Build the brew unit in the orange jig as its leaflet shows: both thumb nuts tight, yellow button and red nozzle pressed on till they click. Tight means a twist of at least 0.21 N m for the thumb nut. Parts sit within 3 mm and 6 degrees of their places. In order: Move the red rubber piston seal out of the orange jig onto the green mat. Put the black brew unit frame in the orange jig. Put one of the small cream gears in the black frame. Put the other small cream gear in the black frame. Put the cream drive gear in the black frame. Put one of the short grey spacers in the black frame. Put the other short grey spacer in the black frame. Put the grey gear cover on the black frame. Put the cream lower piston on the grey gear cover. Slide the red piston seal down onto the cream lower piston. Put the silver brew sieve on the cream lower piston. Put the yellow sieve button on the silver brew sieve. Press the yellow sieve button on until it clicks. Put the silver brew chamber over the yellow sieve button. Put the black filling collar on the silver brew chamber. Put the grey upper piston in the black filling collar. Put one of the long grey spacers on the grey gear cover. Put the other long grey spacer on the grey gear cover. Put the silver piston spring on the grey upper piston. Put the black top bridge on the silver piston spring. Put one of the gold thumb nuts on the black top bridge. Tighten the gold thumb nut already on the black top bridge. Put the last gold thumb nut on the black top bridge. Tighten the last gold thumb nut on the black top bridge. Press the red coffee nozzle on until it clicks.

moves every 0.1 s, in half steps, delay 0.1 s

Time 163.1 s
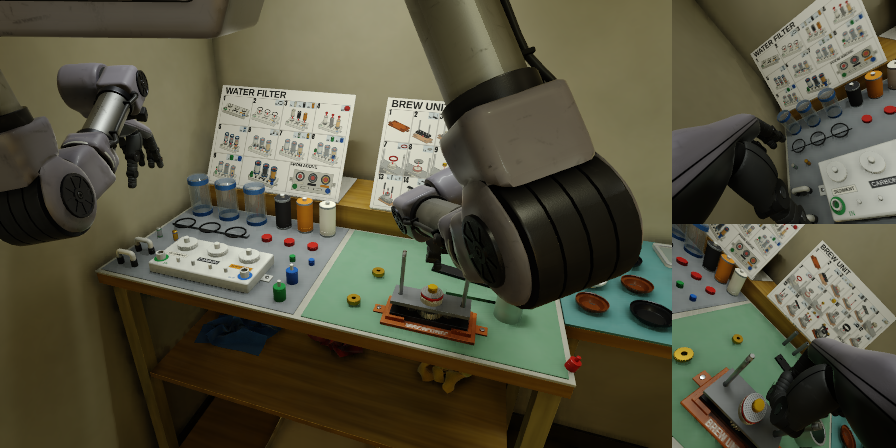C528 R550611416504600500525499597000t531547586i519530615m505544574r489540566l473538560e537536315 L399583464500600500497500400096t515512623i526395624m505394625r484394622l460398603e414554364

R500534500500516508500t496493496i501515507
R499532499i501516508
R500524500499502501500t496494496i501514507
R501516499t498498498i500506503
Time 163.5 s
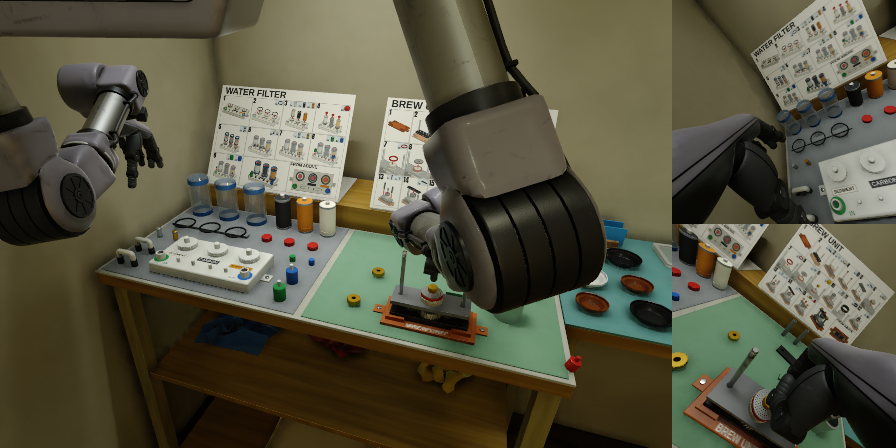C528 R550617415500600500532500595000t528541582i520544622m505544574r489540566l473538560e534539317 L399583464500600500497500400096t515512623i526395624m505394625r484394622l460398603e414554364

R499510499t498500498i500502501
R499510496t498500499
R499512496t498501499i500502501
R500516494t498501499i500504502
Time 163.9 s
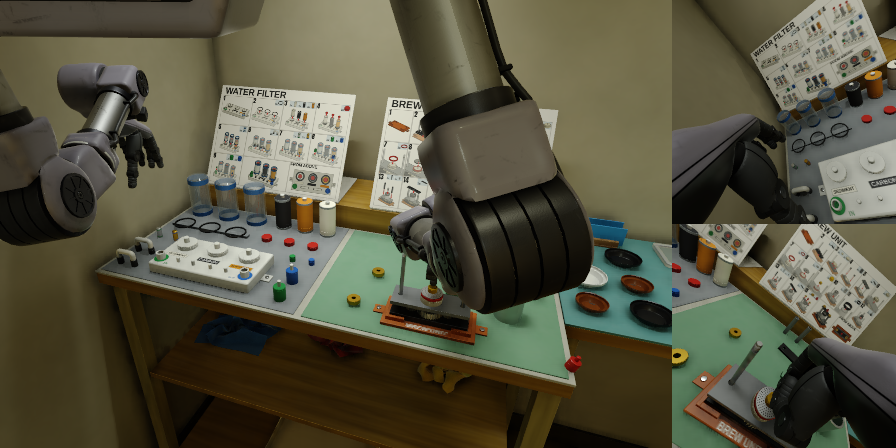C528 R550619416500600500532500595000t526541581i520544623m505544574r489540566l473538560e533540318 L400583464500600500497500400096t515512623i526395624m505394625r484394622l460398603e414554364

R499518493t498501499i500503502
R499520490t497501499i500505502
R498524489i500505502
hold
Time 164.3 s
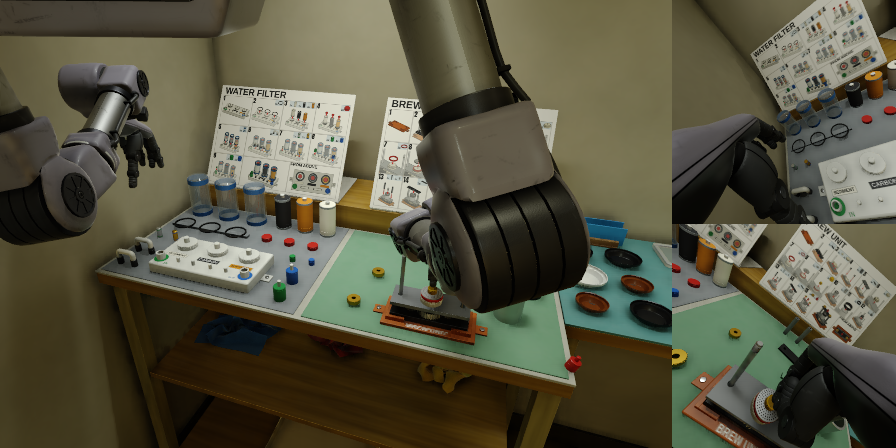C528 R550619416500600501532499595000t522543581i520540621m505544574r489540566l473538560e532540318 L400583465500600500497500400096t515512623i526395624m505394625r484394622l460398603e414554364

Rt499501500
R496522484i501509504
hold
hold
R498510489
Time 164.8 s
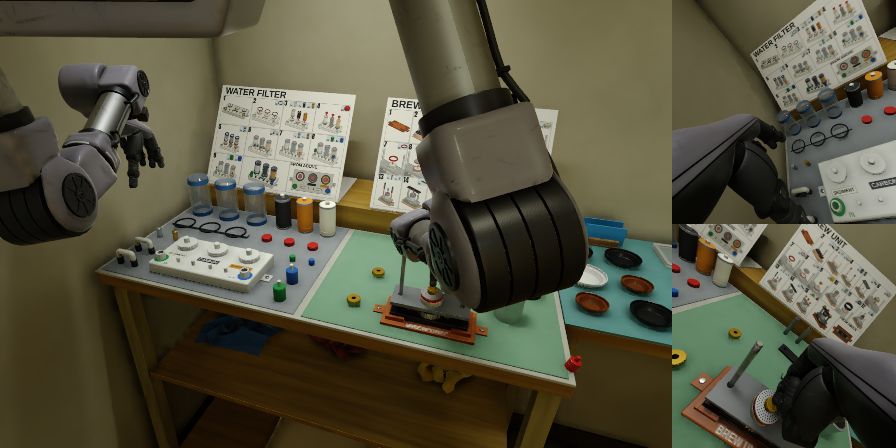C528 R550619416500600501532499595000t521544581i520539620m505544574r489540566l473538560e532540318 L400583465500600500497500400096t515512623i526395624m505394625r484394622l460398603e414554364

R499496490i501508504
R500474494
R501450501
R501426504i500498500
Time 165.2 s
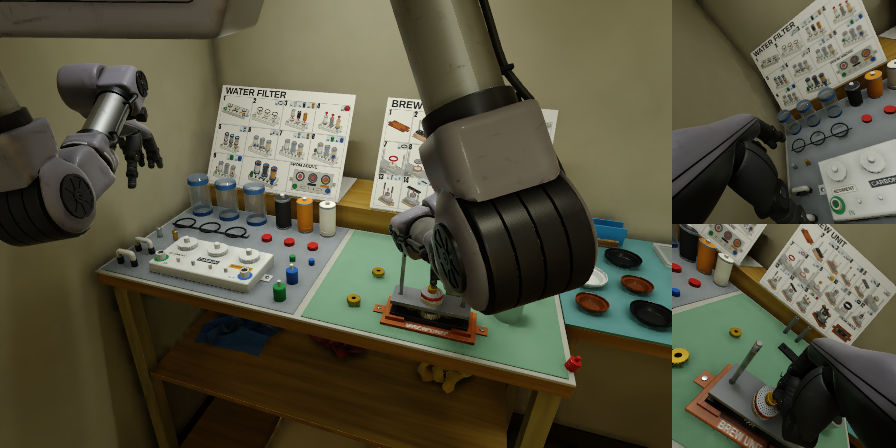C528 R550615415500600500532501595000t521544581i520547624m505544574r489540566l473538560e536538316 L399583464500600500497500400096t515512623i526395624m505394625r484394622l460398603e414554364

R500414500
R500424497i500499500
R500440500i500501500
R499468501
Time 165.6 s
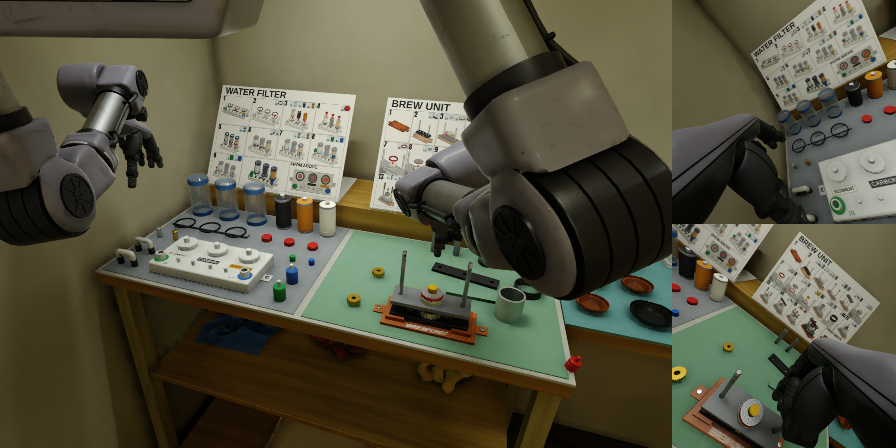C528 R550599415500600500532500595000t521544581i520546624m505544574r489540566l473538560e546530313 L400583464500600500497500400096t515512623i526395624m505394625r484394622l460398603e414554364

hold
R500500500
Ri500502501
Rt500501500
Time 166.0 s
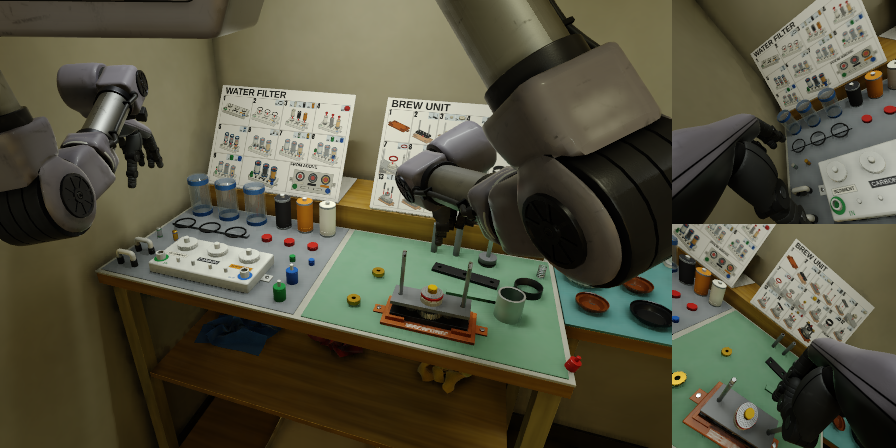C528 R550596415500600500532500595000t521543581i520545624m505544574r489540566l473538560e547529313 L399583464500600500497500400096t515512623i526395624m505394625r484394622l460398603e414554364

Rt500501507i501510503m500500504
Rt498492528i502526505m500505522
Rt496468542i504545503m500528544
Rt495451533i504545500m500551543
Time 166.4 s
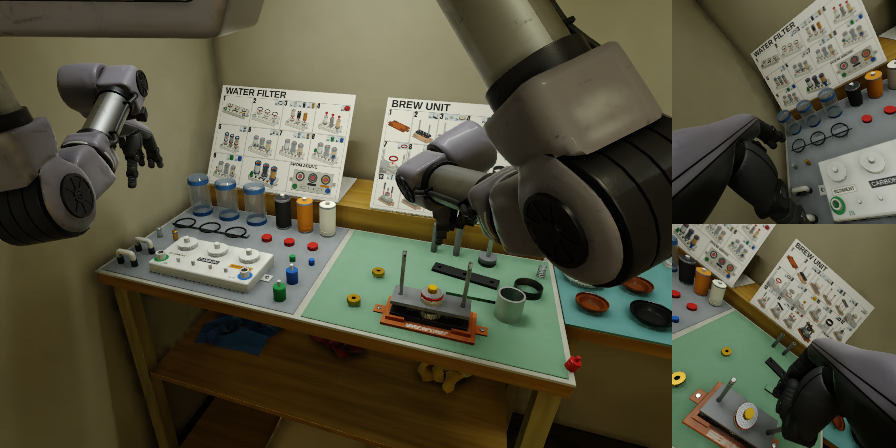C528 R550596416500600499532501595000t520541601i522561628m505545591r489540566l473538560e547529313 L400583464500600500497500400096t515512623i526395624m505394625r484394622l460398603e414554364

Rt496454513i504536495m500553524
Rt498475500m500532505
Rt500489498m500515500
Rt500496499i500502499
